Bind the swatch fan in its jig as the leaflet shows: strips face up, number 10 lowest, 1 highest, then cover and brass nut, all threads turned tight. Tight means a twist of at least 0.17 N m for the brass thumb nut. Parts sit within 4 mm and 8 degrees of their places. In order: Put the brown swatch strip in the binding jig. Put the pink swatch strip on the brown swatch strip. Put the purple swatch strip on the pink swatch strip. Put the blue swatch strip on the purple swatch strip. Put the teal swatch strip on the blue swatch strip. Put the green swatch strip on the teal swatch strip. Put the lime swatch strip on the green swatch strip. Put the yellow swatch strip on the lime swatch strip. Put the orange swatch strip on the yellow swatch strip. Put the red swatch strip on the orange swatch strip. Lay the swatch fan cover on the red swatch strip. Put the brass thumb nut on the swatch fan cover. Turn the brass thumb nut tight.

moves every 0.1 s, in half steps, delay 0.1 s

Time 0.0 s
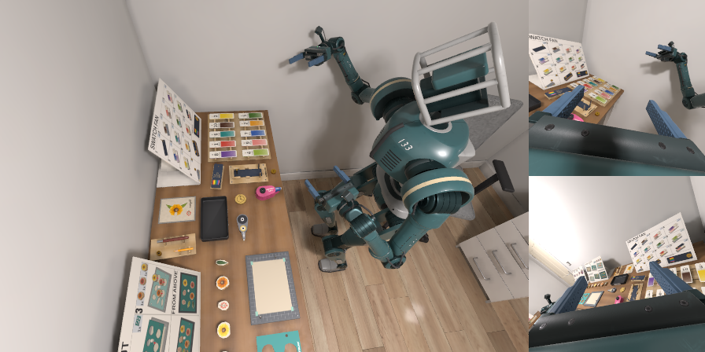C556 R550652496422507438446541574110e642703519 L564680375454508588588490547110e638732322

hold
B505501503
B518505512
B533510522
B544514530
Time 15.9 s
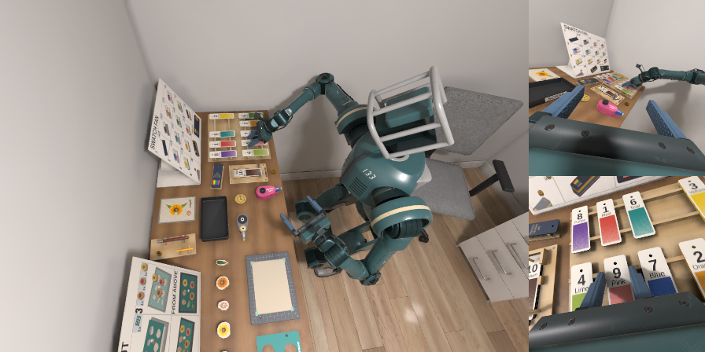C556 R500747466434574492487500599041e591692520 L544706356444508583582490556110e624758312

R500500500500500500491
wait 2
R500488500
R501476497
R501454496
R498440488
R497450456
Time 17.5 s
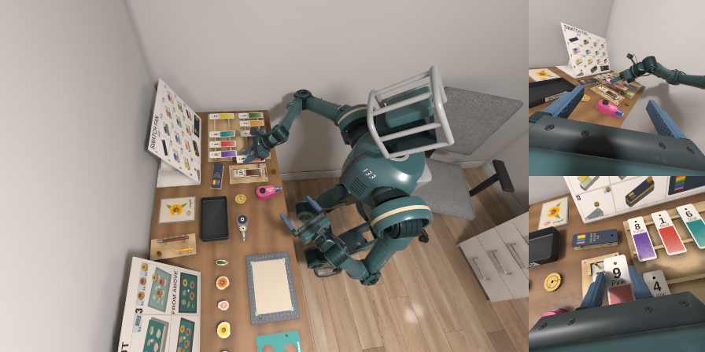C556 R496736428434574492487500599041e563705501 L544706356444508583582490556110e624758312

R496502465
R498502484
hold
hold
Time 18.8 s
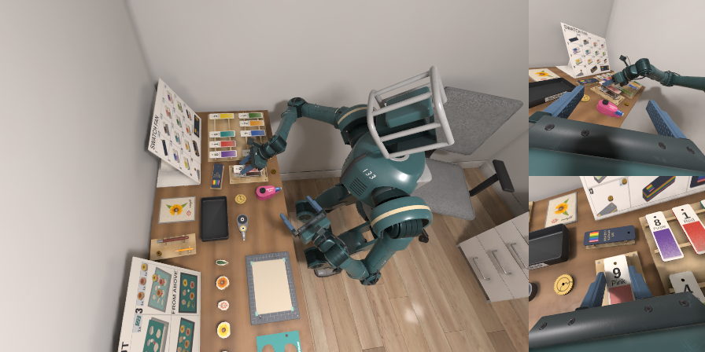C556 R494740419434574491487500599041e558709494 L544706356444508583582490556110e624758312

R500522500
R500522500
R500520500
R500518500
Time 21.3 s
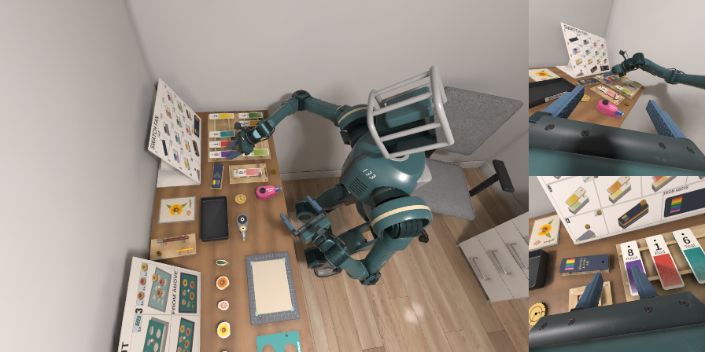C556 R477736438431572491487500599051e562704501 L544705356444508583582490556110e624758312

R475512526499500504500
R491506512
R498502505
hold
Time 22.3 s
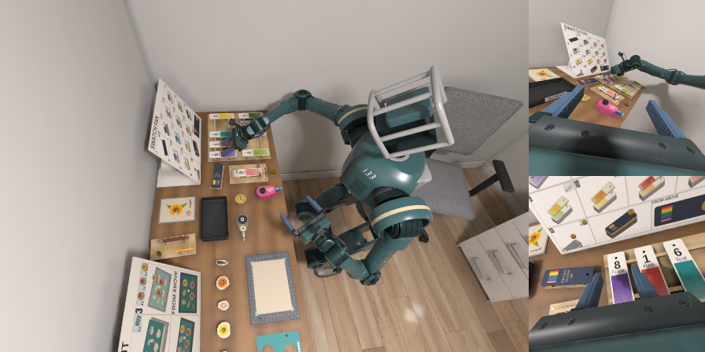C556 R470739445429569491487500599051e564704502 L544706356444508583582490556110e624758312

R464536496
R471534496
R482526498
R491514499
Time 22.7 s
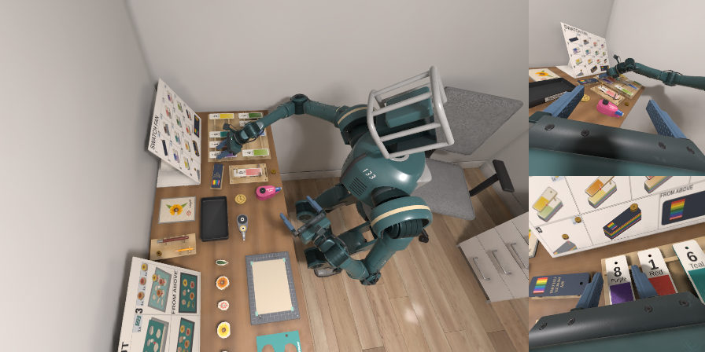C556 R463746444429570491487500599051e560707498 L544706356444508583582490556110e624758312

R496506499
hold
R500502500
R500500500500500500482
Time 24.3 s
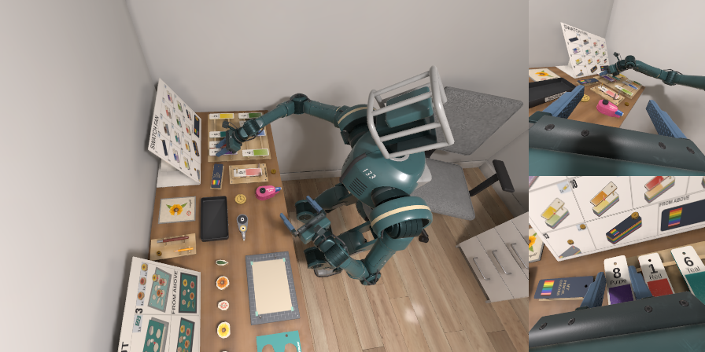C556 R463739443429569491487500599041e560706498 L544706356444508583582490556110e624758312

R579480441
R597498426e503506501
R598504424e498510494
R588512432e493514488
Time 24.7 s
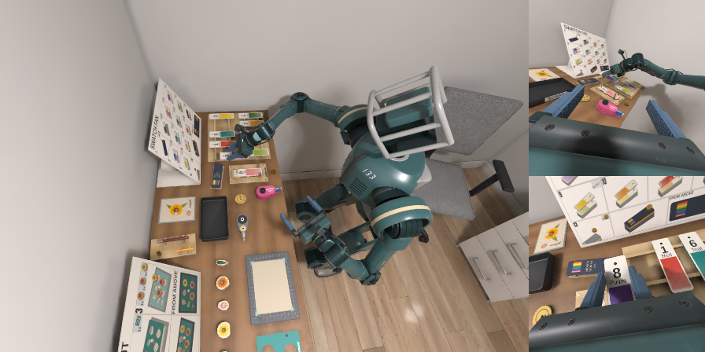C556 R480735431428569491487500599041e560705499 L544706356444507583582490556110e624758312

R575518443
R551518460
R533512473
R515508488
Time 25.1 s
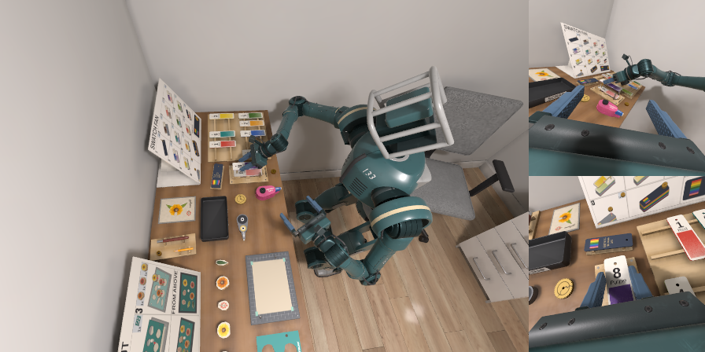C556 R493737420429569491487499599041e559709496 L544706356444508583582490556110e624758312

hold
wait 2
R497502499
R495506498
R495512498
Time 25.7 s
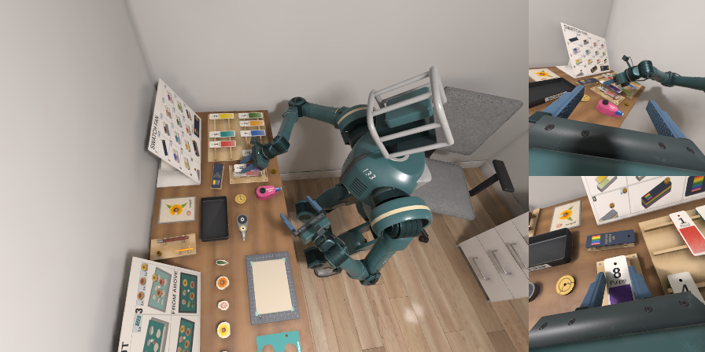C556 R494738419429570491487500599041e558710495 L544706356444508583582490556110e624758312

R498516501
R501518502
R501518502
R500518500
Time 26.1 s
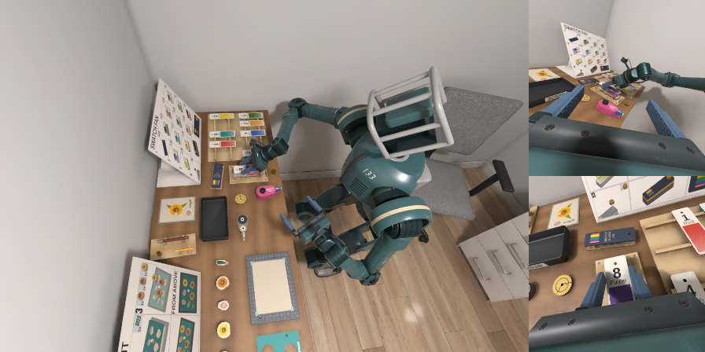C556 R494741419429570491487500599041e559711495 L544706356444508583582490556110e624758312

R502520499
R502518499
R500516500
R500512500
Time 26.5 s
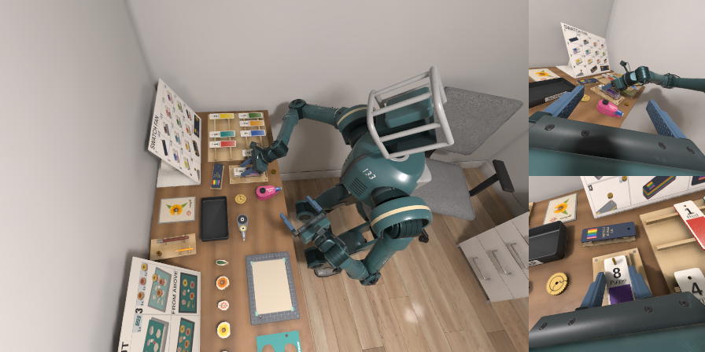C556 R494745419429570491487500599041e560713494 L544706356444508583582490556110e624758312

R500508500
hold
hold
R500500500500500500510
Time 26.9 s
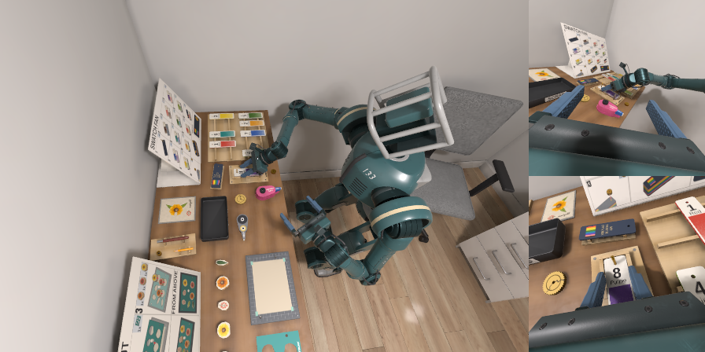C556 R494747419429570491487500599041e560713494 L544706356444508583582490556110e624758312

hold
hold
hold
R500498500
R500488500
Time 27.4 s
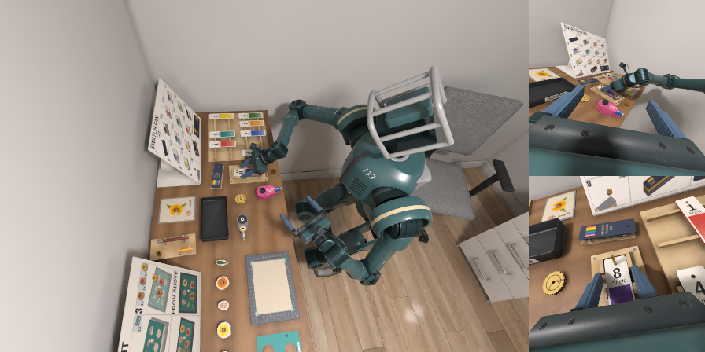C556 R494747419429570491487500599051e560713494 L544706356444508583582490556110e624758312

R500474500
R502450506
R505436519
R510450556
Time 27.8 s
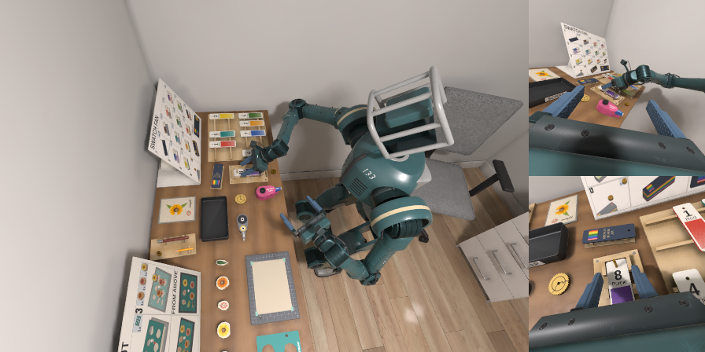C556 R494741419429570491487500599051e559711495 L544706356444508583582490556110e624758312

R515478593499500498500
R518496615
R520500620501500497500e597440586
R522502620501500496500
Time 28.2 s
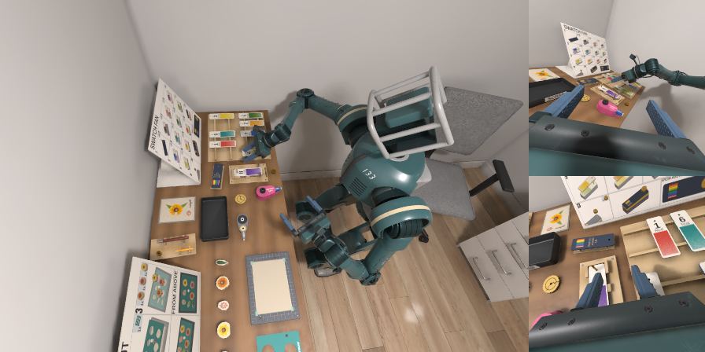C556 R497735436429570491487500599051e571703508 L544706357444508583582490556110e624758312

R522504620501500496500
R520504620501500496500
R520504618
R518508606501500497500
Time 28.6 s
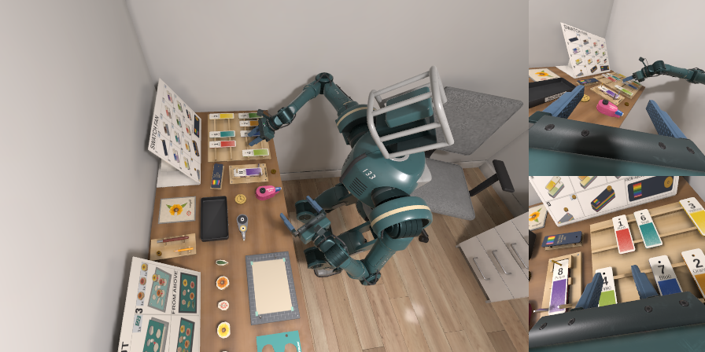C556 R502735462431572491487500599051e592689521 L544706356444507583582490556110e624758312

R518516589501500496500
R511516564
R507512538
R504508516
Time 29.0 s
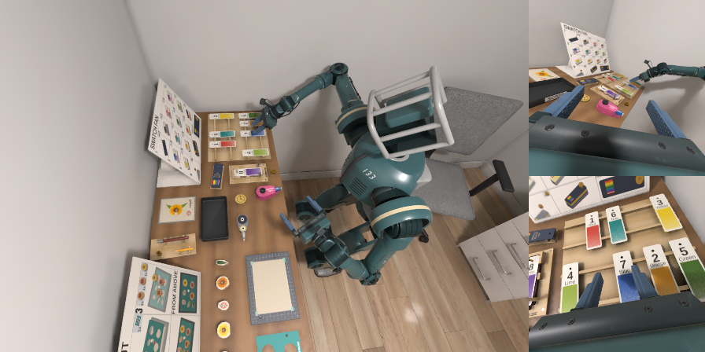C556 R505738481432573491487500599051e605679523 L544706356444508583582490556110e624758312

R502504506502500499500
hold
hold
R490506497
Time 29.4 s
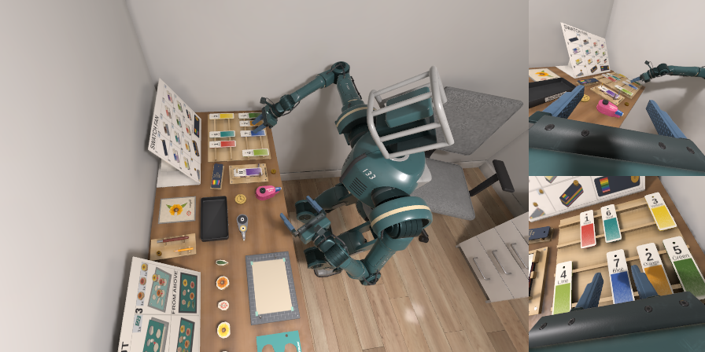C556 R506739483433573491487500599051e606678523 L544706356444508583582490556110e624758312

R482516496
R471530498
R467536497
R471532496
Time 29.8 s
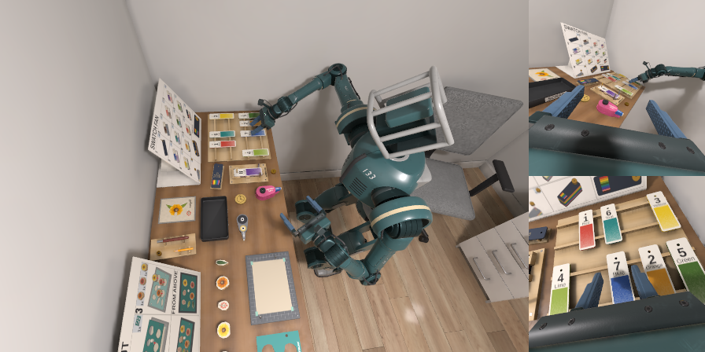C556 R502742482433573491487500599051e603681523 L544706356444508583582490556110e624758312

R482524496
R491514499
hold
hold
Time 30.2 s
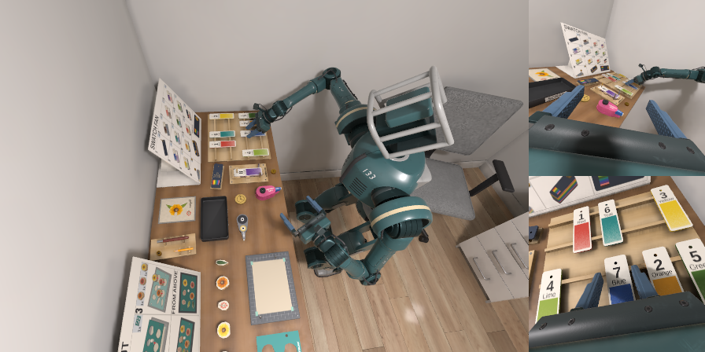C556 R498747482433573491487500599051e598686522 L544706356444508583582490556110e624758312

R501500502500500500482
hold
hold
hold
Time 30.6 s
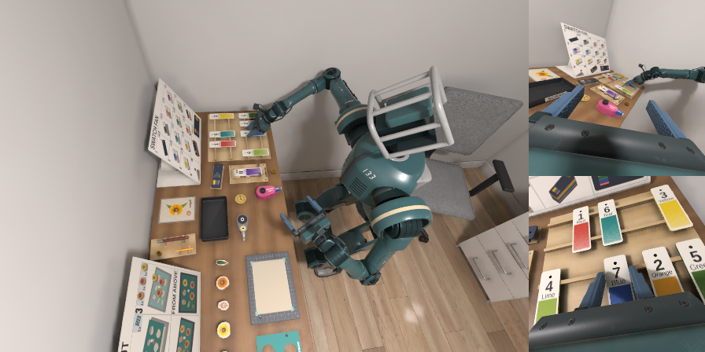C556 R498747482433573491487500599041e598686522 L544706356444508583582490556110e624758312

hold
R500500500500500500491
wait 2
R500488500
R499472498
R500450494
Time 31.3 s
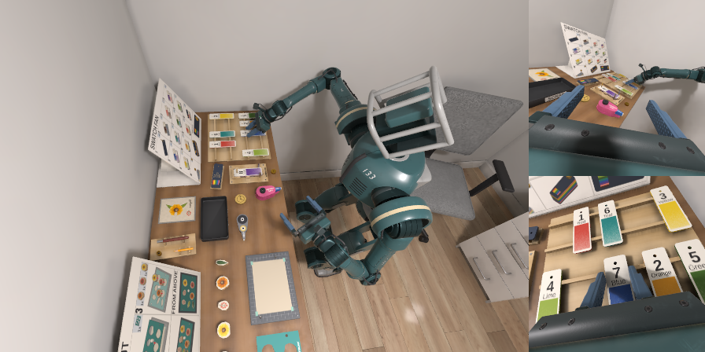C556 R498746482433573491487500599041e598685522 L544706356444508583582490556110e624758312

R500438483
R497450446
R494474408
R492494386
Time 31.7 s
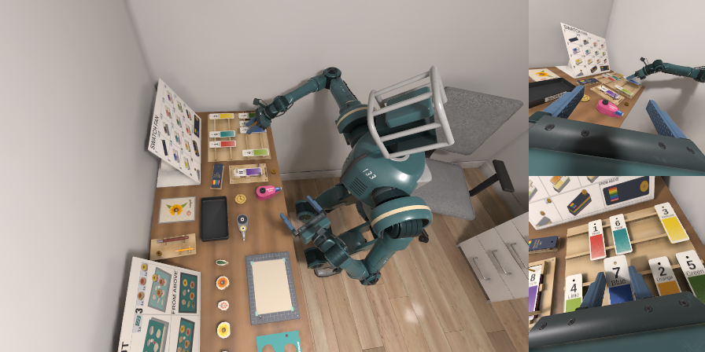C556 R498736474433574491487500599041e598685522 L544705356444508583582490556110e624758312

R492498379e415552465
R493502377
R494502379
R494504379498500501500
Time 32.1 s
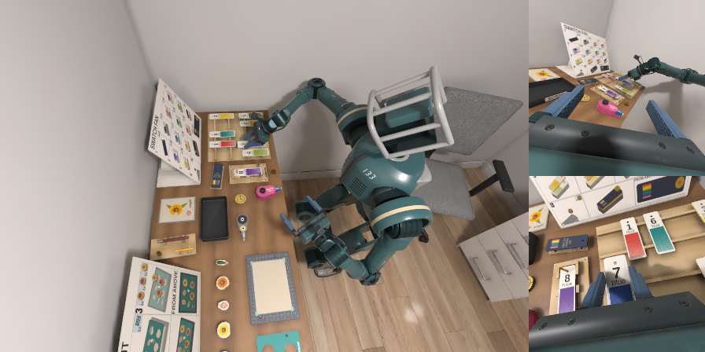C556 R496735449433574491487500599041e580696516 L544706356444508583582490556110e624758312

R494502383
R495508398
R497512416e445524437
R498512441
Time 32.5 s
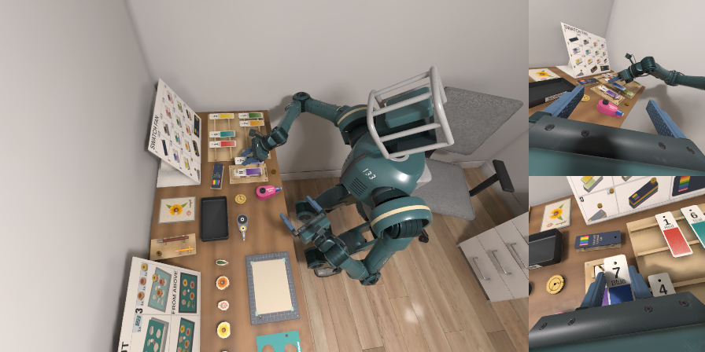C556 R495736426433573491487500599041e563706501 L544706356444508583582490556110e624758312

R499510462
hold
R501502496
hold
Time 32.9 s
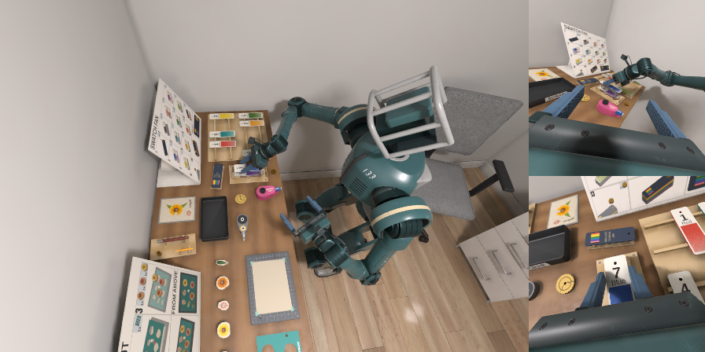C556 R494738419433573491487500599041e558709494 L544706356444508583582490556110e624758312

hold
R497502499
R496506499
R497512499
R500516500
R500520500
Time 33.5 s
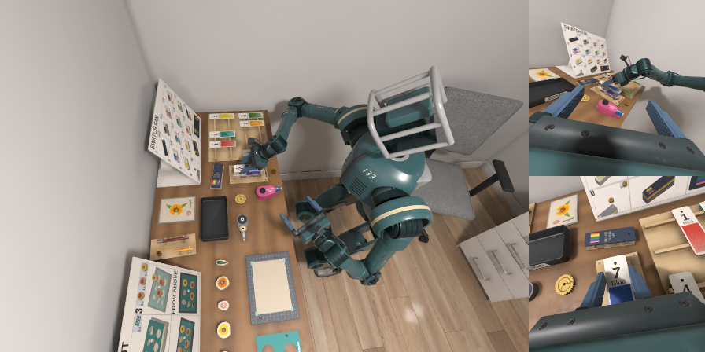C556 R494739419433573491487500599041e558709494 L544706356444508583582490556110e624758312

R500524500
R500524500
R500522500
R500516500
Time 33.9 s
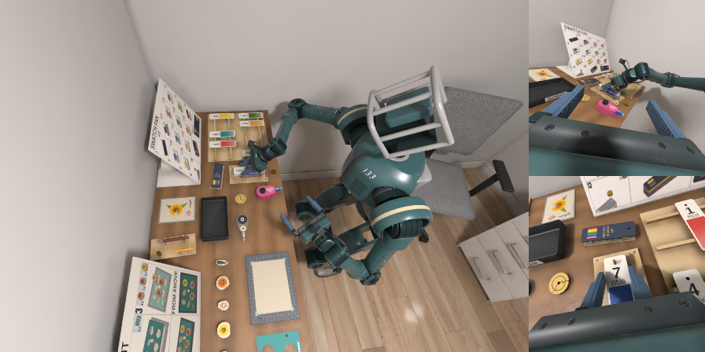C556 R494744419433573491487500599041e559711494 L544706356444508583582490556110e624758312

R500510500
hold
hold
R500500500500500500510
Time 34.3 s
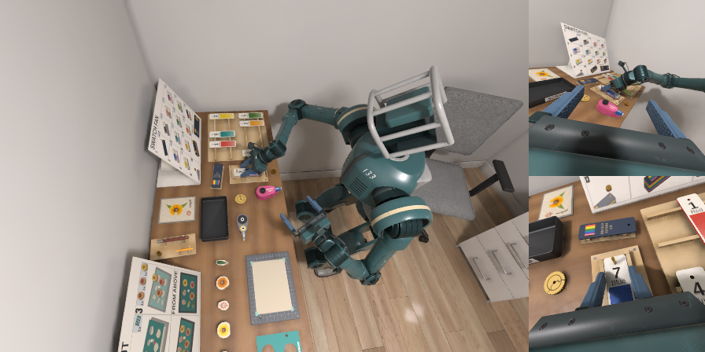C556 R494746419433573491487500599041e559712494 L544706356444508583582490556110e624758312

hold
hold
hold
hold
